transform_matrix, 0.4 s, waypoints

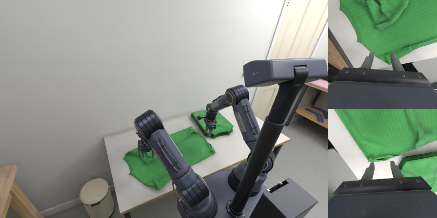R 496 -233 155, 0 0 -100, 97 -26 0, 46. L 457 267 173, 1 0 -100, -34 -94 0, 49. Base. Camera -264 475 1016, 76 -34 -55, -41 -91 -1
right matrix: 0.258 0.966 0.001 0.496 0.966 -0.258 -0.004 -0.233 -0.004 0.001 -1.000 0.155; gripper: 0.046
left matrix: 0.940 -0.341 0.005 0.457 -0.341 -0.940 0.002 0.267 0.004 -0.003 -1.000 0.173; gripper: 0.049
base: 0.000 0.000 0.000

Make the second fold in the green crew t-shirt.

right matrix: 0.258 0.966 -0.002 0.497 0.966 -0.258 -0.004 -0.234 -0.004 -0.001 -1.000 0.154
left matrix: 0.940 -0.342 0.003 0.458 -0.342 -0.940 0.002 0.266 0.002 -0.003 -1.000 0.173
base: -0.076 0.000 0.002
